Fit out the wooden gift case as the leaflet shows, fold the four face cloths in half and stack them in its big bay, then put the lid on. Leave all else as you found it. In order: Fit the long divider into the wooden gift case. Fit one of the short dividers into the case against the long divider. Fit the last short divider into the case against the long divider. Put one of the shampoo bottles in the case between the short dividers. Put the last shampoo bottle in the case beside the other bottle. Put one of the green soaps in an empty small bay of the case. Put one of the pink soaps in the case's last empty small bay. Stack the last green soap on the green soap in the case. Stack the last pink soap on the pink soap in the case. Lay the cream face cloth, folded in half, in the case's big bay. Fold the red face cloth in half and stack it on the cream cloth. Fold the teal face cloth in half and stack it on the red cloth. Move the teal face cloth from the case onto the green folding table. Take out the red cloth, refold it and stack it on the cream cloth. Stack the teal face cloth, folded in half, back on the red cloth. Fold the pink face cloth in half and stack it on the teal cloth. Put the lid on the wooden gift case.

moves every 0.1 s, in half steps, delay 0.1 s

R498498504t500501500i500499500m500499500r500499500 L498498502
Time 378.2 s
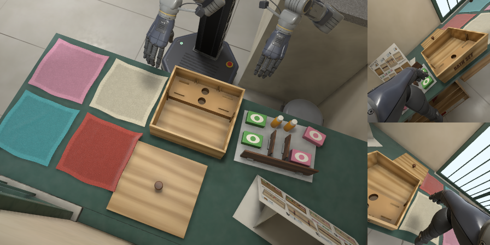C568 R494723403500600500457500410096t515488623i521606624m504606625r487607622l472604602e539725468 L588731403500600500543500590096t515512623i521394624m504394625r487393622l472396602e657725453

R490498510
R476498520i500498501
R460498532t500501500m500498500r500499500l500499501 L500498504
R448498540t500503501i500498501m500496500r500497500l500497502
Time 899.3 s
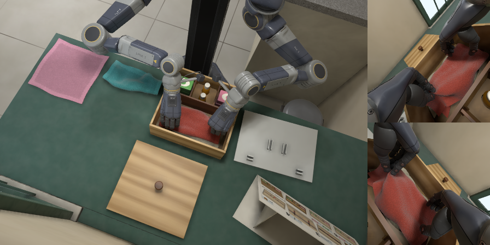C568 R506767357500600500501500400048t514515624i521579626m504577625r488578622l472580609e433725415 L544762347501600502563498577000t514464625i524452625m502452626r487454622l473451610e632730390

R498510502t501501500
R498508502
R500508502
R500508502
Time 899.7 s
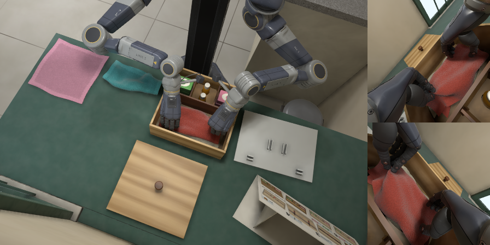C568 R506770357500600500501500400047t515515624i521577625m504578625r488579622l472580609e433726416 L544762347501600502563498577000t514464625i524452625m502452626r487454622l473451610e632730390

R500506502
hold
hold
Rt500501500
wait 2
R500500502
R500502502498500502500t500505500i500497500m500496500r500496500l500496500
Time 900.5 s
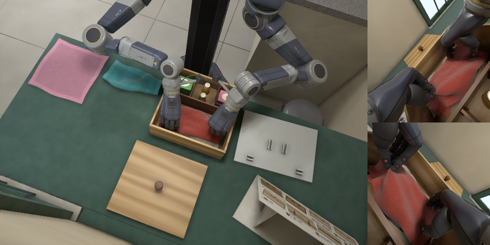C568 R506770357500600500501500400047t515516624i521578625m504578625r488579622l472580609e434726416 L544762347501600502563498577000t514464625i524452625m502452626r487454622l473451610e632730390

Ri500496500m500495500r500495500l500495500e500494496
Rt500505500i500496500m500495500r500495500l500495500 Le502496498
Rt500505500i500496500m500495500r500495500l500495500
Ri500496500m500495500r500495500l500495500
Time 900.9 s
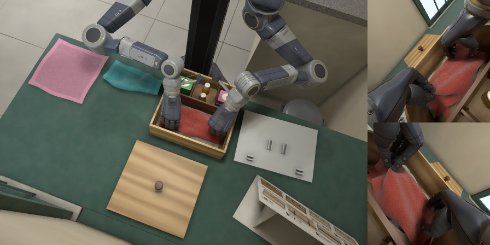C568 R506771357500600499501499400038t515520624i521573625m504572625r488573622l472574609e433725415 L544762347501600502563498577000t514464625i524452625m502452626r487454622l473451610e633730390

Rt500504500i500496500m500495500r500495500l500495500
Rt500505500i500496500m500494500r500495500l500495500
Rt500505500i500496500m500494500r500495500l500495500
Rt500505500i500496501m500494500r500495500l500495500
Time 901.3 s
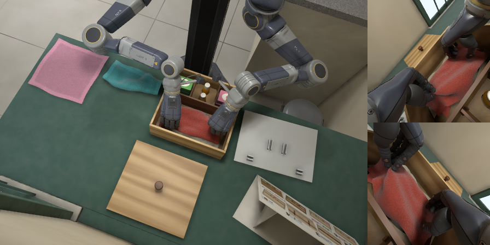C568 R506771357500600499501499400028t515525625i521569625m504566626r488567622l472568609e433725415 L544762347501600502563498577000t514464625i524452625m502452626r487454622l473451610e633730390

Rt500505500i500496501m500494500r500495500l500495500
Rt500506500i500495500m500494500r500494500l500495500
Rt500506499i500492499m500494499r500494500l500495500
Rt500506499i500492499m500494499r500494500l500495500
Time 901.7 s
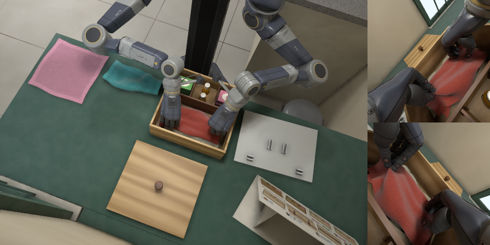C568 R506771357500600499501499400016t515530625i521563626m504559626r488560622l472561609e433725415 L544762347501600502563498577000t514464625i524452625m502452626r487454622l473451610e633730390

Rt500506500m500494500r500494500l500495500
Rt500504500i500495500m500495500r500494500l500495500
Rt500504500i500495500m500495500r500494500l501494500
Rt500506500i500495500m500494500r500494500l501494500
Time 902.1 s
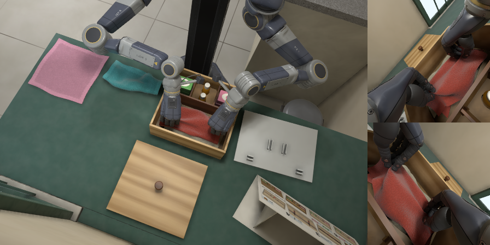C568 R506771357500600499501499400005t515535625i521557626m504553626r488552622l472555609e433725415 L544762347501600502563498577000t514464625i524452625m502452626r487454622l473451610e633730390

Ri500494500m500494500r500494499l501494500
Rt500506499i500494499m500494499l500496500
Rt500508499i500492498
Ri499495498m501496498
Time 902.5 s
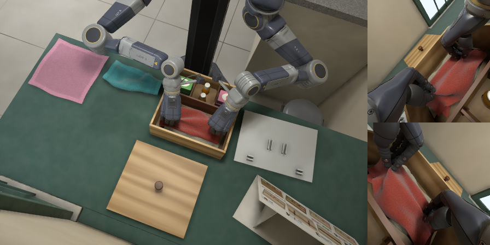C568 R506771357500600499501499400000t515536626i522553626m503550627r488547621l472549609e433725415 L544762347501600502563498577000t514464625i524452625m502452626r487454622l473451610e633730390

Rt501515495i499492497m501494497
Rt502523491i498488495m501492496
Rt503525490i498486495m501491496
hold
hold
